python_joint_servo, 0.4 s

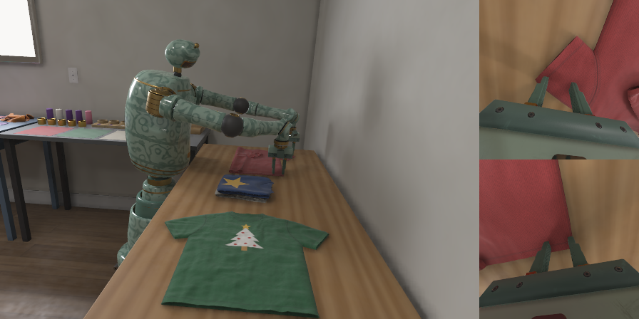R joints 89 15 -88 61 112 -101 -11, 610 -103 20, -1 1 -100, 100 -2 -1, 35. L joints 89 10 -76 27 106 -101 -42, 682 211 24, 1 -1 -100, -100 0 -1, 42. Torso joints 251. Base. Camera 487 -1478 501, -4 95 -30, 100 6 5
right.servo_j([1.561, 0.258, -1.529, 1.072, 1.949, -1.760, -0.193])
right.gripper.move(0.035)
left.servo_j([1.556, 0.178, -1.329, 0.480, 1.851, -1.763, -0.741])
left.gripper.move(0.042)
torso.move(0.251)
base.move(0.000, 0.000, 0.000)

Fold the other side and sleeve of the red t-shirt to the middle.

right.servo_j([1.547, 0.251, -1.531, 1.057, 1.926, -1.742, -0.206])
left.servo_j([1.547, 0.156, -1.329, 0.432, 1.832, -1.732, -0.779])
